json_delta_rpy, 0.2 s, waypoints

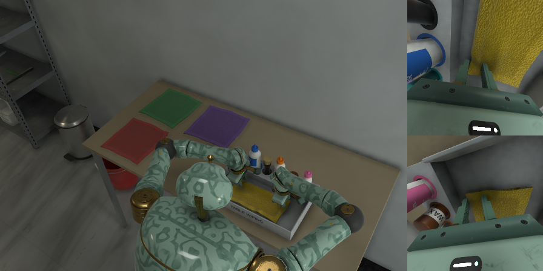R 544 -95 38, 26 1 -96, -96 1 -26, 28. L 544 109 36, 25 1 -97, -97 2 -25, 28. Base. Camera -382 -457 1379, 56 45 -70, 57 -82 -8

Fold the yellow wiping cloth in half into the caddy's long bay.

{"right": {"position": {"x": 0.5, "y": 0.1, "z": 6.8}}, "left": {"position": {"x": 0.7, "y": 0.0, "z": 6.9}, "rotation": {"roll": 0.0, "pitch": -0.2, "yaw": 0.0}}, "base": {"forward": 0.0, "left": 0.1, "turn_left": 0.0}}
